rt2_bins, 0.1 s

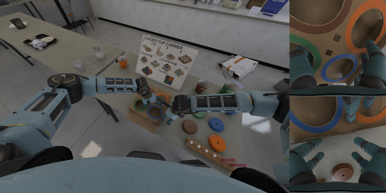R 388 -124 52, 22 3 -97, 84 -52 17, 64, tips 19 -40 124, 19 40 124, -19 40 124, -19 -40 123. L 452 -19 36, 5 -32 -95, 12 -94 33, 112, tips 19 66 131, 19 -66 131, -19 -67 131, -19 66 131. Base. Head 6 56. Camera 120 5 631, 55 6 -83, 10 -100 0

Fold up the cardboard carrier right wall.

0 127 125 130 128 128 128 108 128 128 128 128 128 128 128 128 128 128 128 128 128 128 128 128 128 128 0 128 128 128 128 128 128 128 128 128 128 128 128 128 128 128 128 128
